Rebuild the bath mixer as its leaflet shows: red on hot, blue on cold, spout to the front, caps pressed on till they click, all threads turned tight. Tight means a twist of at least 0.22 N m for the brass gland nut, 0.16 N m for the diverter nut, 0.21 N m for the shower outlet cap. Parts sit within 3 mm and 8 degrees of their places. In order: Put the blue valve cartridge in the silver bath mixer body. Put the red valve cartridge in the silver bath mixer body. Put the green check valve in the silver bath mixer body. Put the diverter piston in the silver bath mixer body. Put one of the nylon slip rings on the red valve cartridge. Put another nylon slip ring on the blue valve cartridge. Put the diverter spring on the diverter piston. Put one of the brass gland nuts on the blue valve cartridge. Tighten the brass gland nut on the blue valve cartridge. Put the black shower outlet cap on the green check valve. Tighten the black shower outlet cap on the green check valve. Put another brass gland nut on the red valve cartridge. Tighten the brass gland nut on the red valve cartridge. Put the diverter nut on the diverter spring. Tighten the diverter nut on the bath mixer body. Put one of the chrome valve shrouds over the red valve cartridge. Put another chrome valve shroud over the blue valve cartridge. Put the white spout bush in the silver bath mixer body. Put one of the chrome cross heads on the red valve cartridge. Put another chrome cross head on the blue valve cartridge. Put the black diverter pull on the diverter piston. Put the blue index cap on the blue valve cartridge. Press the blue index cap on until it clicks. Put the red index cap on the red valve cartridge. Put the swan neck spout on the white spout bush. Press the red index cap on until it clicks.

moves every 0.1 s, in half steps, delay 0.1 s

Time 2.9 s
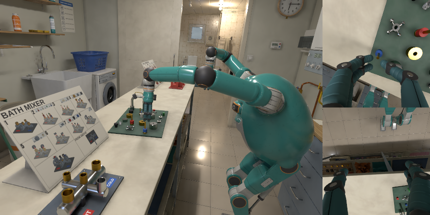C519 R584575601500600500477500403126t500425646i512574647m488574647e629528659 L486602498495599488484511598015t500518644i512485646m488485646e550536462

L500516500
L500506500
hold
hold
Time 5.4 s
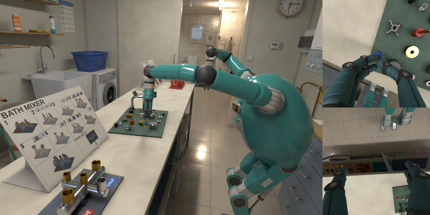C519 R584575601500600500477500403126t500425646i512574647m488574647e629528659 L486597498495599488484511598000t500510645i512492647m488496645e550534462

L500500500
hold
L502498496
L507492490
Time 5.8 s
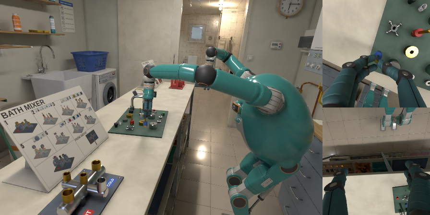C519 R584575601500600500477500403126t500425646i512574647m488574647e629528659 L486597498495599488484511598000t500510645i512492647m488496645e550534463

L515484478
L526472461
L536460444498498499500e529462441
L545450431497496501500
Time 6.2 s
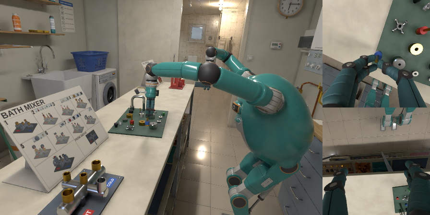C519 R584575601500600500477500403126t500425646i512574647m488574647e629528659 L490592492495599488484511598000t500509645i512492647m488496645e553531456

L550448426
L545454431
L535464446498498499500
L522476464
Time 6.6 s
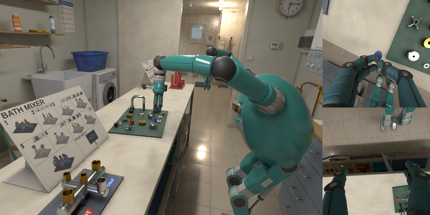C519 R584575600500600500477500403126t500425646i512574647m488574647e629528659 L499582477494599487482512598000t500509645i512492647m488496645e562524440

L512486481
L506494492500500500500
hold
hold
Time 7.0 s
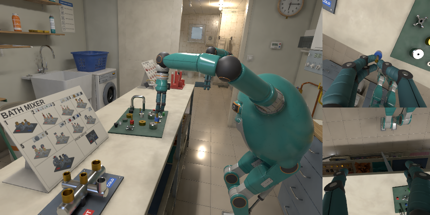C519 R584575601500600500477500403126t500425646i512574647m488574647e629528659 L502579473494599486482513597000t500509645i512492647m488496645e565523435

hold
hold
B502504497
B505509493
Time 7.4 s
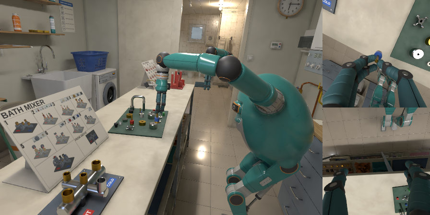C519 R584575601500600500477500403126t500425646i512574647m488574647e629528659 L502579473494599486482513597000t500509645i512492647m488496645e565523435

B508514488
B511518484
B514522480
R500500500 B517526477
